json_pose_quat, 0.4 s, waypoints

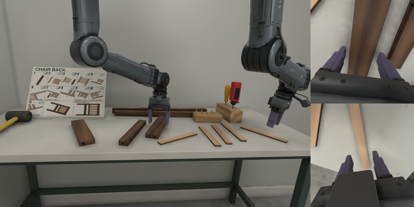R 388 -459 71, 8 11 -99, 79 -61 0, 50. L 323 67 36, 0 0 -100, 0 100 0, 76. Base. Camera -519 -120 349, 94 23 -25, 25 -97 4
{"right": {"position": [0.388, -0.459, 0.071], "rotation": [0.032, -0.896, -0.439, -0.062], "gripper": 0.050}, "left": {"position": [0.323, 0.067, 0.036], "rotation": [0.001, -0.002, -1.000, 0.000], "gripper": 0.076}, "base": [0.000, 0.000, 0.000]}

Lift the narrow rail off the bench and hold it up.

{"left": {"position": [0.280, 0.091, 0.089], "rotation": [0.001, 0.003, -1.000, 0.000], "gripper": 0.064}}
